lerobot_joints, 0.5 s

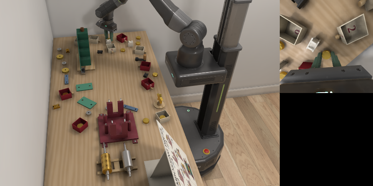R joints 40 62 68 0 50 -84, 481 -437 17, 0 0 -100, 70 -72 0, 31. Torso joints 487. Base. Camera 628 1318 1097, -15 -73 -67, -98 19 2
{"j1.pos": 39.8, "j2.pos": 62.3, "j3.pos": 67.8, "j4.pos": -0.2, "j5.pos": 49.7, "j6.pos": -84.0, "grip.pos": 28, "t1.pos": 487.4, "forward.pos": 0.0, "left.pos": 0.0, "turn_left.pos": 0.0}

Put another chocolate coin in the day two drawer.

{"j1.pos": 39.6, "j2.pos": 61.6, "j3.pos": 67.3, "j4.pos": -0.2, "j5.pos": 51.0, "j6.pos": -83.3, "grip.pos": 25, "t1.pos": 487.5, "forward.pos": 0.0, "left.pos": 0.2, "turn_left.pos": 0.0}
